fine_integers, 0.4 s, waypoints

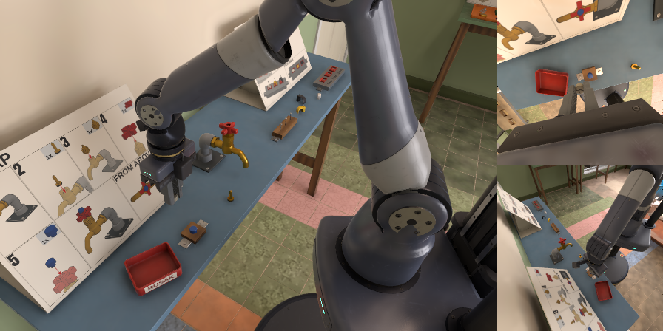R 476 -113 144, 0 0 -100, -51 -86 0, 16. Camera 352 394 686, -4 -75 -66, -100 1 6
47648,-11307,14364,30287,-8282,34,1578

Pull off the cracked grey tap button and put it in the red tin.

51816,-1726,9694,30346,-8287,83,28
